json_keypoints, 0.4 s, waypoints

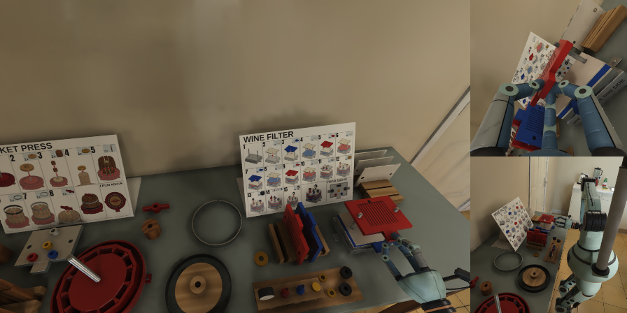R 262 -284 968, 100 0 6, 6 3 -100, 5, tips 0 -15 145, 6 6 142, -4 7 143. Base. Head -9 44. Camera 52 197 1561, 71 -11 -69, -15 -99 0
{"arm": {"points": [142.4, -284.0, 960.9, 261.5, -284.0, 980.3, 262.9, -283.3, 955.0], "thumb": [0.0, -15.4, 145.2], "index": [6.0, 6.5, 142.5], "middle": [-4.2, 6.7, 142.8]}, "base": [0.0, 0.0, 0.000], "head": [-0.155, 0.763]}

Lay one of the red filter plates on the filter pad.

{"arm": {"points": [142.1, -284.9, 949.0, 261.8, -285.2, 973.2, 262.4, -283.9, 928.6], "thumb": [0.0, 12.6, 127.4], "index": [-19.1, -12.0, 118.7], "middle": [22.3, -12.7, 116.9]}, "base": [0.0, -0.1, 0.000]}
